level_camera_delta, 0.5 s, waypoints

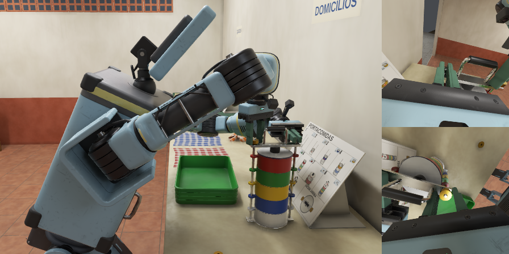R 205 286 930, 0 100 0, -83 0 -56, 35. L 342 285 938, 7 9 -99, -100 0 -7, 7. Base. Camera 580, 0 25 97, 100 0 0

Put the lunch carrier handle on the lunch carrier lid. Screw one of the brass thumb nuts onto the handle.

R500499500500440501500 L501500500500500500497 B500500500
